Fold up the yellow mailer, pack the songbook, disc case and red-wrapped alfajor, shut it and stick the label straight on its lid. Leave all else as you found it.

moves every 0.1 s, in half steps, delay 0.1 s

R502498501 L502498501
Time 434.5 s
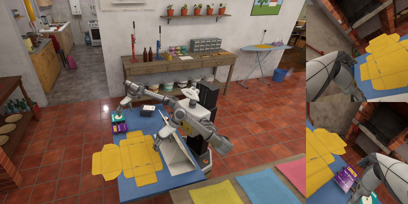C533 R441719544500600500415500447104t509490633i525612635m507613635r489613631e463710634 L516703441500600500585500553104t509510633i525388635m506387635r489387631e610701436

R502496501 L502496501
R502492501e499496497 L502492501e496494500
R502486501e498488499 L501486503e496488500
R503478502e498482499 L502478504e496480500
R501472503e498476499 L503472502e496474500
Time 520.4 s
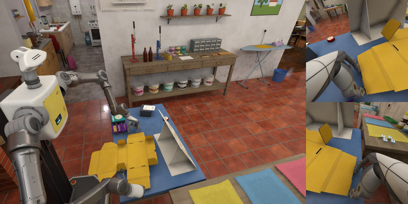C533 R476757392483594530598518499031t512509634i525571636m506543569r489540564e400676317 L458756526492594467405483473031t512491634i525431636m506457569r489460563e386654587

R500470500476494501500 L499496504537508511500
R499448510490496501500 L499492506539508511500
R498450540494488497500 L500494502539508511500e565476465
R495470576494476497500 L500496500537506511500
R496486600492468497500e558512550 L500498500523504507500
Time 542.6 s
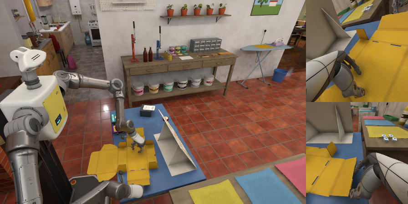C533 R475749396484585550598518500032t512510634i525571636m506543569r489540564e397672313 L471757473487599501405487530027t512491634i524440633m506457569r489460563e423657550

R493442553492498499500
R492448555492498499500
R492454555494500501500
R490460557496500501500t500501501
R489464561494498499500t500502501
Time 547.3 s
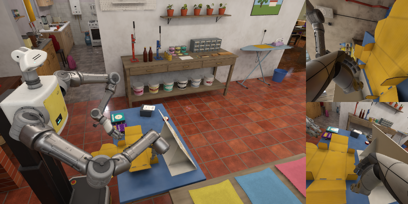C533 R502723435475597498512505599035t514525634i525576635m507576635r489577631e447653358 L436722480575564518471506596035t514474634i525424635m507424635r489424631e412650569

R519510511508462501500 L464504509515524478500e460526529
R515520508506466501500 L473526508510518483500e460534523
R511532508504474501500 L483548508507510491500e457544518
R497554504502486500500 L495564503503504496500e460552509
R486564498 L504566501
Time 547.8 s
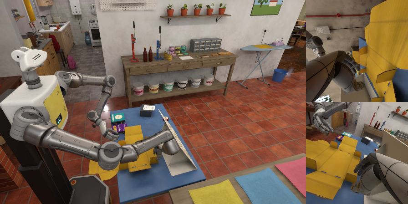C533 R506731437474596497486499599035t514525634i525576635m507576635r489577631e451657379 L431730482584553513485500599035t514474634i525424635m507424635r489424631e401661574

R485546494 L504544499
R490516497
hold
hold
hold
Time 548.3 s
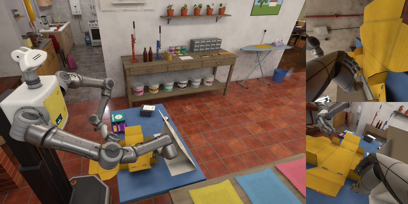C533 R504737437474596497486499599035t514525634i525576635m507576635r489577631e450660380 L432736482584553512485500599035t514474634i525424635m507424635r489424631e400664573

hold
R496496497
R495494495 L498498500
hold
hold
hold
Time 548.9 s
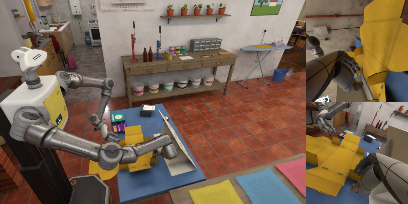C533 R504737436474597497486500599035t514525634i525576635m507576635r489577631e450660379 L432736482584553512485500599035t514474634i525424635m507424635r489424631e400664574

L498498500
Le463518517
L498498498e419544533
Le396556534
Le391558525
Le391558515
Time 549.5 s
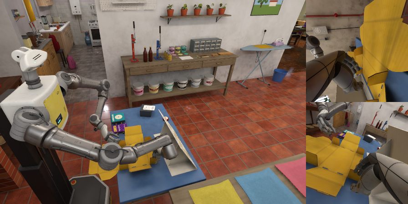C533 R504737436474597497486500599035t514525634i525576635m507576635r489577631e450660379 L432736482584553513485500599035t514474634i525424635m507423635r489424631e380674579

Le390558505
Le392558493
Le393558483
Le397558474
Le402556466
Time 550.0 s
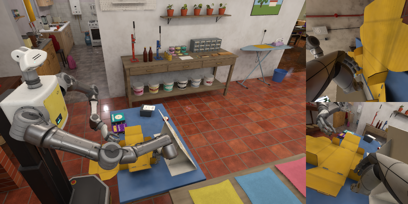C533 R504737436474597497486499599035t514525634i525576635m507576635r489577631e450660380 L432736482584553512485500599035t514474634i525424635m507423635r489424631e352689577

Le409552459
Le414548452
Le421544447
Le427542443
L498498500e434538440
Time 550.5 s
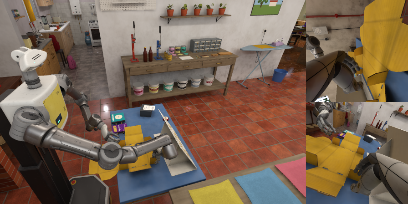C533 R504737436474597497486499599035t514525634i525576635m507576635r489577631e450660380 L432736482584553512486501599035t514474634i525424635m507423635r489424631e330701565

L498498500e440536437
Le445532434
Le449530430
Le455526429
Le474516452
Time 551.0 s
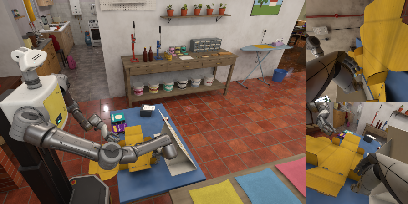C533 R504737436474597497486499599035t514525634i525576635m507576635r489577631e450660380 L432736482584553512486501599035t514474634i525424635m507423635r489424631e315709548

hold
hold
R498498502
hold
R496494518501494494500 L495500503500496500500
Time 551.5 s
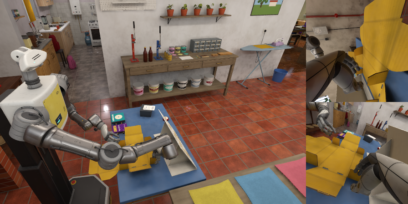C533 R504737437474596497486499599035t514525634i525576635m507576635r489577631e450660380 L432736482584553512485500599035t514474634i525424635m507423635r489424631e314710545

R494492556502484484500 L490502515500486500500
R492492572503482480500 L489502521502482500500
R494494546 L492500513
R496496512
hold
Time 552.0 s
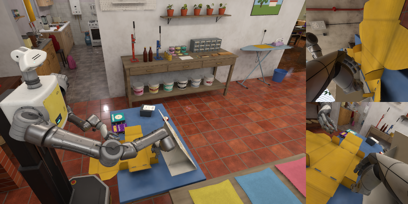C533 R504736448484599496477500597035t514525634i525576635m507576635r489577631e450660384 L430736485582553520477500597035t514474634i525424635m507423635r489424631e308711539

hold
L498498500
hold
L496498501
hold
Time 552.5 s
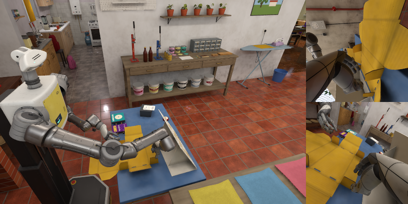C533 R504736447484599496477500597035t514525634i525576635m507576635r489577631e450660384 L430736485582553520477500597035t514474634i525424635m507423635r489424631e308710539

hold
hold
R494522499t501504500i500497500m500497500r500497500 L502520500t500498500i500502500m500502500r500503500
R490544497t501506500i500495500m500495500r500495500 L508540501t501496500i500504500m500504500r500505500
R488548496i500495500m500495500 L512544504m500504500
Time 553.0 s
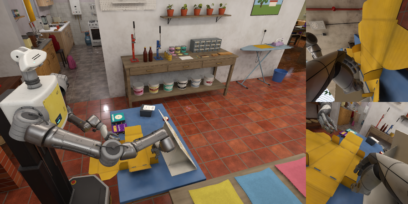C533 R503741447484599496477500597029t515529634i525573635m507573635r489574631e449662386 L431740486582553520477500597031t515473634i525425635m507425635r489426631e308711538

R492536499t501505500i500495500m500495500r500495500 L514536504t500497500i500504500m500504500r500505500
R492526499t501504500i500495500m500495500r500495500 L510526503t500497500i500504500m500504500r500505500
R492516499t501504500i500495500m500495500r500495500 L506518501i500504500m500504500r500505500
R494506497t501504500i500494500m500495500r500495500 Lt500497500i500504500m500504500r500505500
Rt501504500i500494500m500495500r500495500 Lt500497500i500504500m500504500r500505500
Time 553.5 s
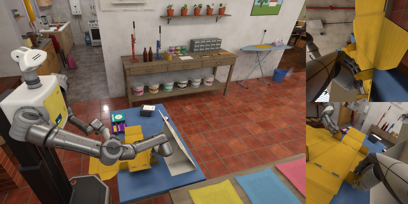C533 R502748447484599496477500597014t516535634i525565636m507565636r489566631e448665389 L434747487582553520477500597021t515468634i525432635m507432635r489434631e310712537

Rt501504500i500494500m500495500r500495500 Lt500497500i500504500m500504500r500505500
Rt501504500i500494500m500494500r500495500 L498500500t500497500i500504500m500504500r500505500
Rt501504500i500494500m500494500r500495500 Lt500497500i500504500m500504500r500505500
Rt501504500m500494499r500495500 Lt500497500i500504500m500505500r500505500
Rt500501500m500499499r500495500 Lt501497500i500505500m500505500r500504500
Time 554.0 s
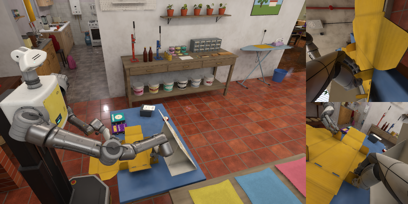C533 R502748447484599496477500597001t517540635i525557636m507557636r489558631e448665390 L434747487582553520477500597009t516464634i525438635m507438635r489442631e310712537

Rt501513495i498492497m500497498r500493500 Lt501497500i500505500m500505500r500503500
Rt503526488i497486493m499494496 L500498498t501497500i500505500m500505500
Rt504535482i496481490m499491495r500494497 Lt500497501i500504500
Rt504533483i495482491r500492496 Lt500500501i500502500m500501500
Rt504532484m500492496 Lt501488496i498506497m500503498r500504500
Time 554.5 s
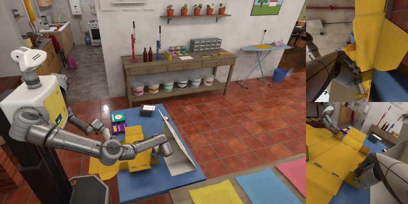C533 R502748447484599496476500597000t517543634i524556635m506556634r488556632e448665389 L434747486582553520477500597002t517461635i525444636m507444636r489445631e310712537

Rt504532484i497481491r501493497 Lt503475489i497512494m499507496
Rt503532484 L498500498t504467483i496517491m499510494
Rt503532484 Lt505477491i500500499r500506496
Rt503532484r500492496 Lt506471486i498498500m499513492r500507496
Rt503532484
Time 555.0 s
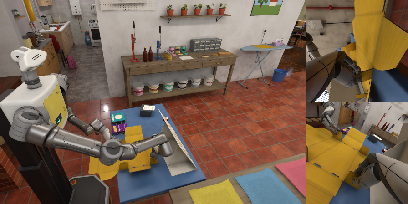C533 R502748447484599496476500597000t517543634i523556635m507556634r489555632e448665390 L434747486582553520477499597000t517457633i525442635m506444635r488449631e310712537

Rt503532484 Li499502498r500505497
Rt503532484 Li499504498r500503498
Rt503532485
Rt503532485m499492497 Lt505474487i499504498
Rt503532485
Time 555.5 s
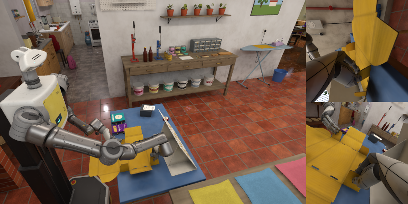C533 R503748447484599496476500597000t517543634i523556635m507556635r489556632e448665390 L434747486582553520477499597000t518456633i523440635m503445634r488450630e311712538

Rt503532484
Rt503532484
Rt502532484
Rt502532484
Rt502532484
R496496497503500490500t502531484e500500470 L498500500
R490494497507500477500t502531484i498481491 L498502500
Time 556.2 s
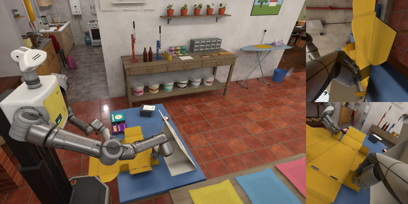C533 R503748447487599496476500597000t517543634i523556635m506556635r489556632e448665387 L434747486582553520477499597000t518455633i523439635m503445634r488450630e310712538

R483492492509502467500t502531485 L498502498
R477492491511502463500t502531485r500491495 Li499504498
R475494492511502461500t501531485r500490495 Li499502498
R475496494511502461500t501531485 Li499501499
R474496496511500461500t501531485i498482491
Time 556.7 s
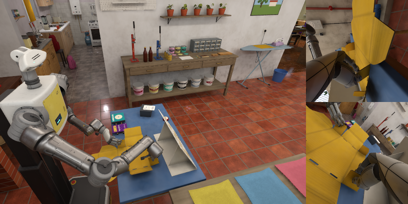C533 R499746445519598504476501597000t517543633i523556635m506556636r488557633e441669360 L434748486582553520477499597000t518455632i523438634m503445634r488450630e310712537

R473496494511500461500t501531485 Lt505474487i499501499
R471498494512500459500t501531485m499492495 Li499501499
R471500494512500459500t501530485i497483492r501489494
R470502496513500461500t501530485
R470504496513500461500t500531485i495485493m500492496
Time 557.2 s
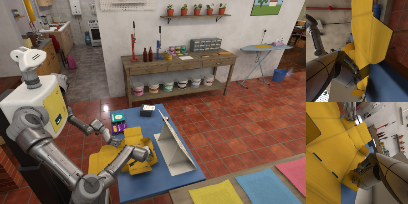C533 R494745444551585512476500597000t517542634i530554635m506555635r489556632e428678346 L434748486582553520477499597000t518455632i521438634m503444634r488450630e310712537

R470506496511500463500t501532485i492489495m500494497r500491495 Lt506473486i499500499
R472508496509500463500t501532485i493487494
R473510494509500467500t501531485i496483492m500493496 Li499500499
R473512494508500471500t501531485 Li499499499
R473514494505502478500t500531485 Lt506473486
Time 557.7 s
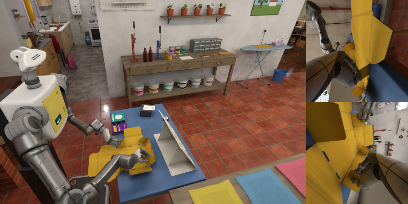C533 R489746443573566518476500597000t517542633i525556635m506556635r489556632e408695342 L434748486582553520477499597000t518454632i520437632m503443634r488453628e310712537

R474516496t500531485
R478512499503500496500t500531485
R486508500t500531485r500492496 L502502500498498500500
Rt500531485
Rt500531485r500493496
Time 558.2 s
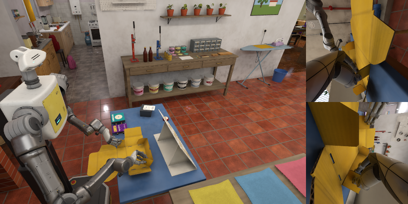C533 R486748442577561519476500597000t517542633i525556635m506556635r489555631e401699343 L434748486583553520477500597000t518454632i520436632m503443634r488453628e310712537

Rt500531485
R491506495499500508500t499527489i497486494m500495498r500494497
R484508484497500520500t498523491i498487495m500496499r500495497
R483512477494502529500t498521492i498488495m500497499
R487514478491502535500t497519492i498489495r500497498
R489518480491500537500t497518493i498490496m500498499r500498499
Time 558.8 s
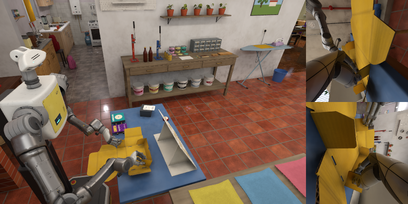C533 R483749439568572516477500597000t517542634i525556636m506555635r489554629e408692338 L434748486583553520477500597000t518454632i520436632m503443634r488453628e310712537

R492516485493500537500t497517494r500499500
R493514489493500535500t497516494i498490496
R497512494492500531500t497515494
R497508495493500521500t496515494
R496504497496500512500t496514495
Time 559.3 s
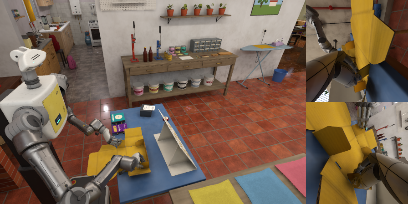C533 R481753437545588511477500597000t517542634i525557636m507556635r489555630e421679338 L434748486583553520477500597000t518453632i520436632m503443634r488453628e310712537

Rt496514495m500498499
Rt496515495
Rt496515495
R498506498t498524490i497486494m499496498
R498512500t499531485i496482491m499493496r500498499
R498514500t499531485i496481491r500497499 L503496496497500508500
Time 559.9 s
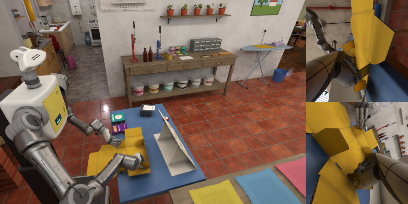C533 R481753436543590511477500597000t517543634i525557636m506555635r489554630e422679338 L434748486583553520477500597000t518453632i520436632m503443634r488453628e310712537

Rt499531485i496481491 L509488495495504523500e549502539
Rt499531485i497480491 L515484494491504533500e577500555
Rt499531485 L517484492491502537500e588498553
Rt499531485 L519486493491500539500e591496541
Rt499531484 L521486493491500539500
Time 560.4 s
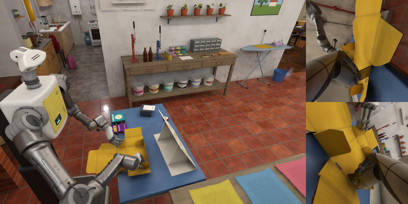C533 R481753436543590510477500597000t517543634i523556636m506555634r489554630e422679338 L436746485566574514480499598000t518454632i520436632m503443634r488453628e328711548

Rt499531485 L525488493491498539500
Rt498531485 L527488496491498539500
Rt498531485m500494497r500498499 L527490498491498539500
Rt498531485 L526492500491498537500
Rt498531485 L526494502491498535500
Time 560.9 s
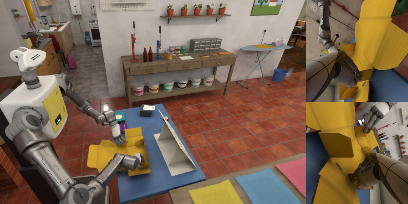C533 R481753436543590510477500597000t517543633i523556636m506555634r489554630e422679338 L441744483538592508479500598000t518455633i520436632m503442634r488453628e351708555

Rt498531485 L526496504491498533500
Rt498531484 L526498504493498533500
Rt498531484 L526500504494498531500
Rt497531485r500499500 L523502505494498531500
Rt497531485 L522504505492498529500
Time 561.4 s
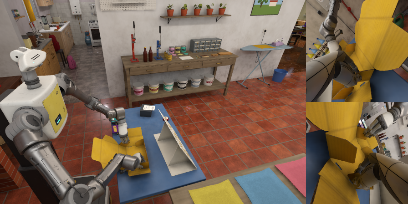C533 R481754436543590510477500597000t517543633i523556636m506555634r489554630e422679338 L446743484511599503480499598000t518455632i520436632m503441635r488453628e369702558

Rt497531485 L522506505494498527500
Rt497531485r500498499 L520508503495498522500
Rt497531485i497480490 L514508502496498514500
Rt497531485
Rt497531485i497481491m500494498 L500504500
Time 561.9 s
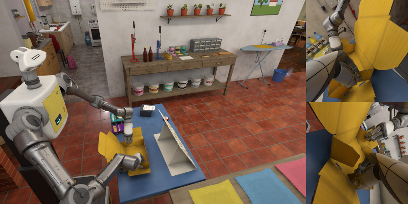C533 R481753437543590511477500597000t517542633i526556636m506555634r489554630e422679338 L450744485496600499480500598000t518454632i520436632m503441635r488453628e377699557

Rt496531485i495484493
Rt496531485i496483492
R498508498t495527488i498484493m500496498r500499500 L502506500t504483492m502512494
R496504497t494523490i497487494m500497498r500500501 L506508501
R496502497t494521492i496490496m500498499 L510510501
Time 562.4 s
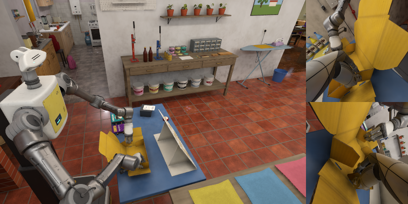C533 R481753436543590511477500597000t517542633i528556636m507555635r488554630e422679338 L450744485496600499480501598000t518455632i520436632m503441635r488453628e377699557

Rt493519492r500499500 L512510502
Rt493518493r500498499 L510512501
Rt493517494 L510512501t503486494
Rt493516494m499498499 L508512501
R498502500t494516494r500499500 L508510501e504506488
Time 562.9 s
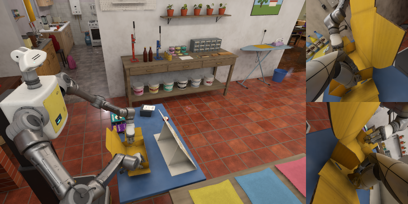C533 R481753436542590510477500597000t517542634i526557636m507556635r488554631e422679338 L453746486495600499480500598000t518455632i520436632m503440635r488453628e379699556

Rt494516494 L504508501
Rt494516494
Rt494516494 L500504500502498500500
Rt494515494
Rt494515494
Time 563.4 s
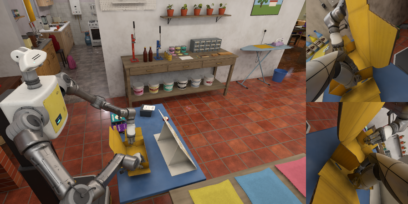C533 R481753436542590510477500597000t517542634i526557636m506556635r488554631e422679338 L454747486495600499479500598000t518455632i520436632m503440635r488453628e379700555

Rt494515495 Lr500496500
Rt494515495m500499500 Lr500501498
Rt494516495 Lr500503498
Rt494516494 Lr501505497
Rt494516494 Lm502512494
Rt494515494
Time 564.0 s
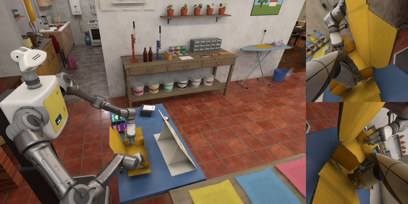C533 R481753436542590510477500597000t517542634i526557636m506556636r488554631e422679338 L454747486495600499479500598000t518455632i520436632m503440635r489456625e379700555

Rt494515494 Lr500501498
Rt494515494
Rt494515494
Rt494515494
Rt494515494
Rt494515495
Rt494515495
Rt494515495
Rt494515494 L502508498500498498500
Rt494515494 L508512497501498496500
Rt494515494 L510514497
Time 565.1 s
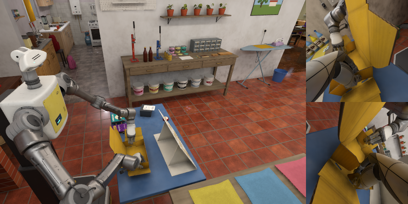C533 R481753436542590510477500597000t517542634i526557636m506556636r488554631e422679338 L455747486496600499479500598001t518455632i520436632m504440636r489457623e379700554

Rt494515494 L510516497
Rt494515495 L510516499500500502500
Rt494515495 L510514499499500504500
Rt494515495 L508512499499498508500
Rt494516494 L506512501498498514500m500508496r500501498
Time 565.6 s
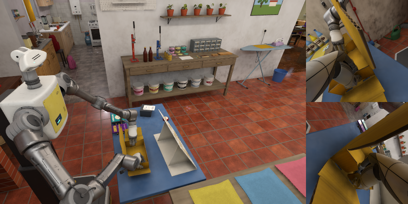C533 R481753436542590510477500597000t517542634i526557636m506556636r488554631e422679338 L458750485494600499480500598002t518455632i520436632m504439636r489458622e382699553

Rt494516494 L508512503497498520500t503487495r500500499
Rt494516494 L508512503497498522500
Rt494515494 L505512505497498520500
Rt494515494i497489495 L503514505498498516500
Rt494515494 Lm501507497
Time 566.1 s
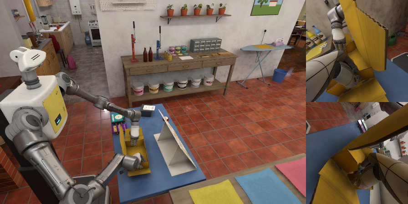C533 R480753436543590510477500597000t517542634i526557636m506556636r488554631e422679338 L458749485481598496480500598003t518456632i520436632m504439636r489462618e388697551

Rt494515494
Rt494515495
Rt494515495 L501516506
Rt494515495
Rt494515494 L499516506503498494500
Rt494515494 L497516506504498484500
